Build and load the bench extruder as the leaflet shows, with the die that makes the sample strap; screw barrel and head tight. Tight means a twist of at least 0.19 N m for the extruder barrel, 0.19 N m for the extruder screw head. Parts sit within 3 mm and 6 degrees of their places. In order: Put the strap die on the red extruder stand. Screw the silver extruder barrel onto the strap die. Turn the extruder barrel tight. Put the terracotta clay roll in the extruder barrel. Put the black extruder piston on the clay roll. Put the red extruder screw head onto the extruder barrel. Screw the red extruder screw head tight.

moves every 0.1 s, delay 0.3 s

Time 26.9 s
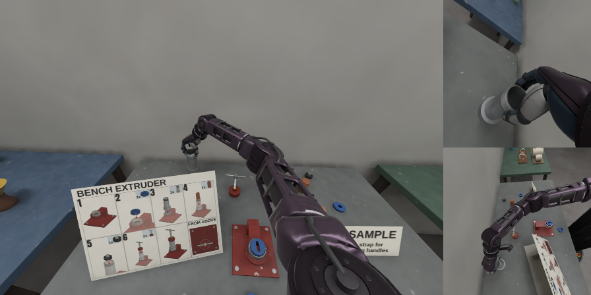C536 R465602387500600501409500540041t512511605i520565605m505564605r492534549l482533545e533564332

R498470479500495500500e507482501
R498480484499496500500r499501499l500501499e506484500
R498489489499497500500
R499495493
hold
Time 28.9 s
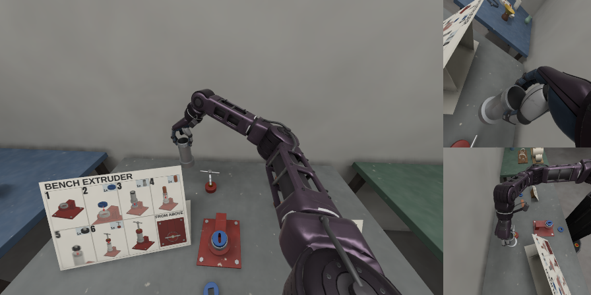C536 R463578372500600500404500528041t512511605i520565605m505564605r491535547l481535543e536553333

B461464500
B468470500
B474476501
B482483500
B490491500
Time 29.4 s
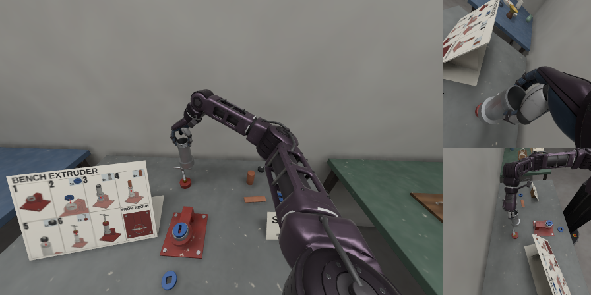C536 R463578373500600500404500528041t512511605i520565605m505564605r491535547l481535543e535553334

hold
hold
hold
hold
hold
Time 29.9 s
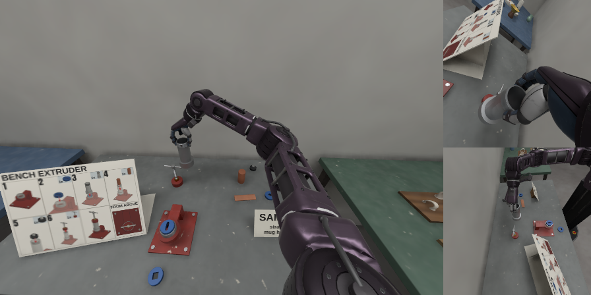C536 R462578372500600500404500528041t512511605i520565605m505564605r491535547l481535543e538553333

hold
hold
hold
R499499493500498500500
R499500485500496500500
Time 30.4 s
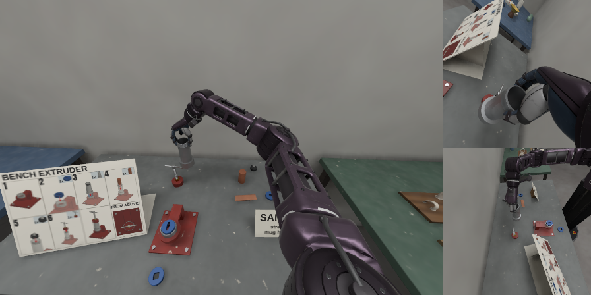C536 R463578373500600500404500528041t512511605i520565605m505564605r491535547l481535543e539553333

R498501474500493500500
R496502465500491500500
R494504456500488500500
R494504450500486500500
R494505447500485500500
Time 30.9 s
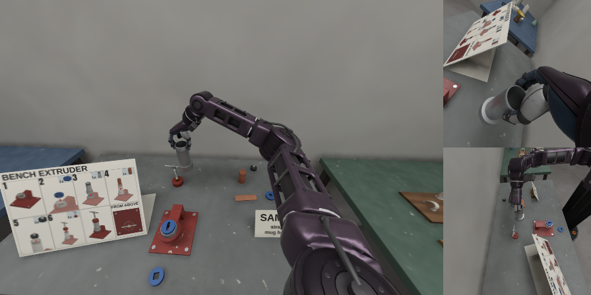C536 R462579365500600500402500521041t512511605i520565605m505564605r491535547l481535543e541554333

R494504447500485500500
R493505446499484500500
R493505447499485500500e499503500
R493508448499485500500t503523496i498488498m500490498r500501500e496504500
R494511451500485500500e493507500
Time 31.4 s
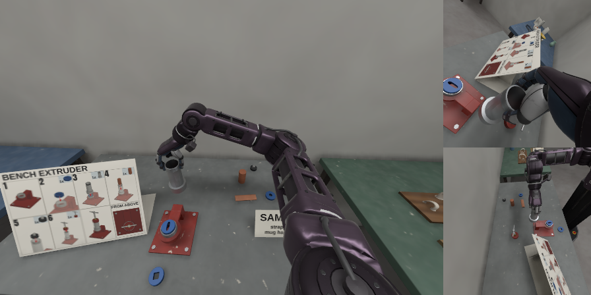C536 R459582340500600501400500496041t512511605i520565605m505564605r491535547l481535543e545557332

R495514459500486500500e494507501
R496515468499488500500e492509500
R497512479499492500500e496507500
R498508487500495500500t500522496e498504500
R499504493500497500500
